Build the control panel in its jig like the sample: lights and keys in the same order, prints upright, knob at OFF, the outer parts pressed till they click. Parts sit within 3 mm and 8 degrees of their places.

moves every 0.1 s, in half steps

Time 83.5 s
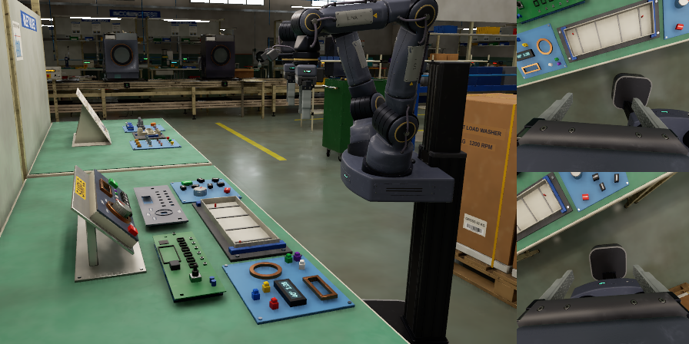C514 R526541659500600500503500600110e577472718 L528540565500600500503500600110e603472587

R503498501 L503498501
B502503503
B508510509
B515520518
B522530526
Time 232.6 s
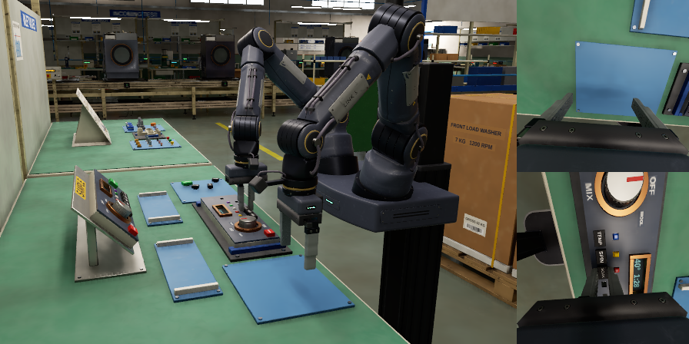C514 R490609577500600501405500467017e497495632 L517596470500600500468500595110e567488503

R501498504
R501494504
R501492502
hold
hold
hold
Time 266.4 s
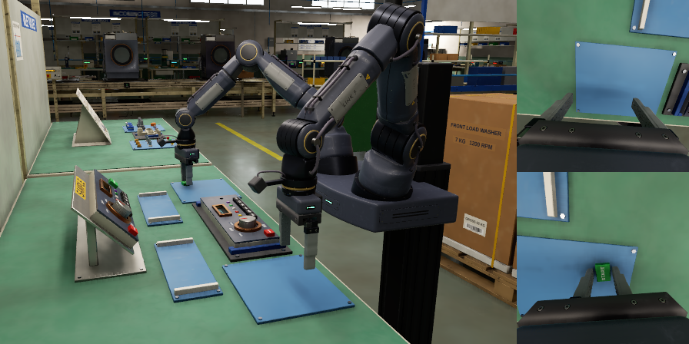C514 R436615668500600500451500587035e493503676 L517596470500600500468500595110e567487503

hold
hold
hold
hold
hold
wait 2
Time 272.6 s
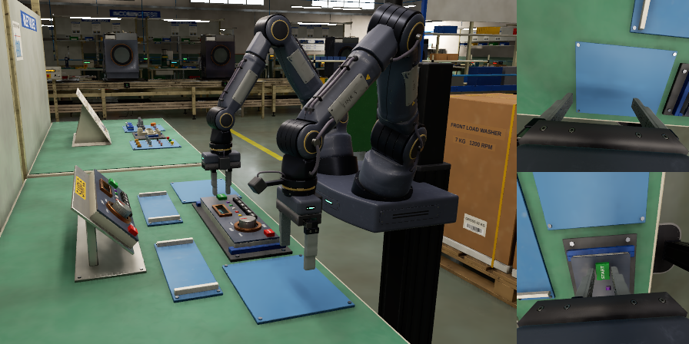C514 R471606608500600500594500533031e511483632 L517596470500600500468500595110e567487503

R500424526500444500540
R500416537500424500540
R498416539500412500540
R499420541500410500540
R499422541500410500532
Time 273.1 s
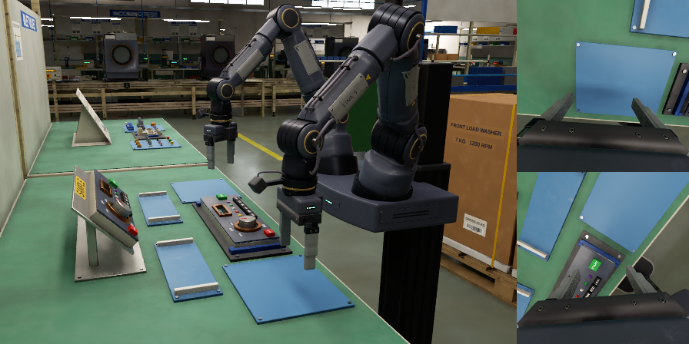C514 R470584617500600499550501587092e520475652 L517596470500600500468500595110e567487503

R499438541500408500500
R498460539502412499500
R498482533502424499500
R500494526500438500500
R500500517500460500500
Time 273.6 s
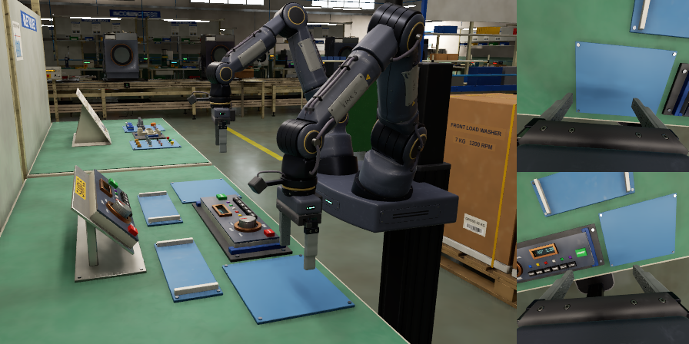C514 R469574626500600500477500597110e525474663 L517596470500600500468500595110e567488503

R502500510500480500500
hold
hold
hold
hold
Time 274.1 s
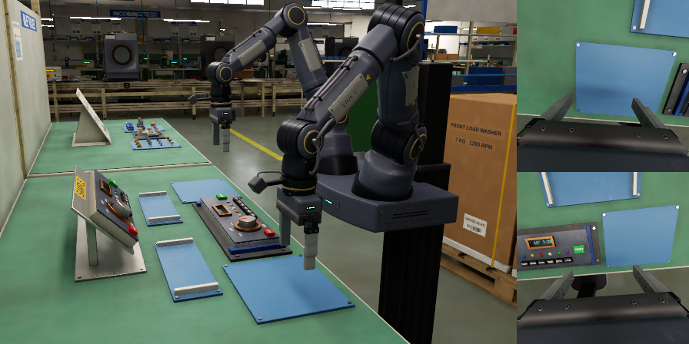C514 R469574627500600500469500595110e525474663 L517596470500600500468500595110e567487503

hold
hold
hold
hold
hold
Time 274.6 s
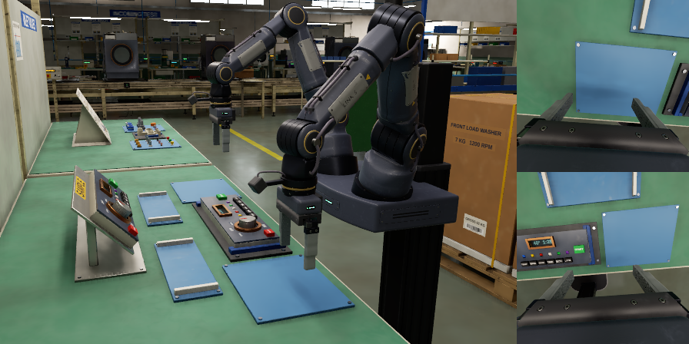C514 R469574627500600500469500595110e525474663 L517596470500600500468500595110e567487503

done
